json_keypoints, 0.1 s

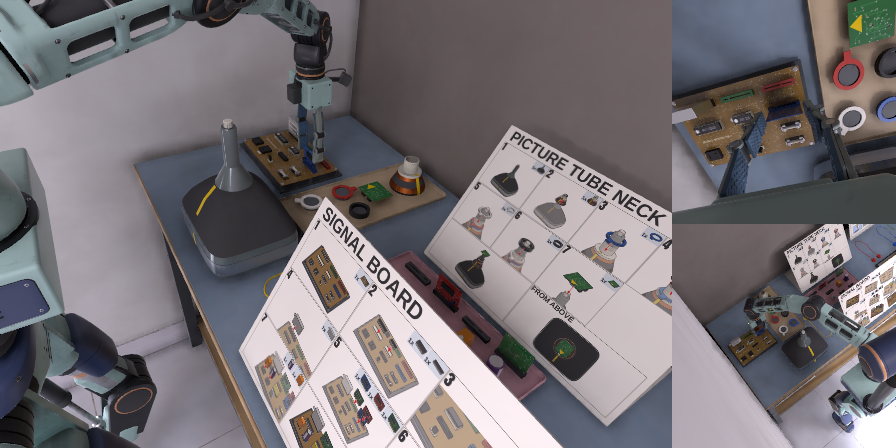R 639 293 79, 2 0 -100, 1 -100 0, 62. Base. Camera 182 -525 624, 43 64 -64, 86 -51 6
{"arm": {"points": [636.0, 292.9, 198.6, 638.3, 333.6, 78.5, 639.0, 251.7, 78.7]}, "base": [0.0, 0.0, 0.000]}

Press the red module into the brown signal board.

{"arm": {"points": [636.1, 292.9, 205.6, 638.2, 333.6, 85.5, 639.0, 251.7, 85.7]}, "base": [0.0, 0.3, 0.000]}
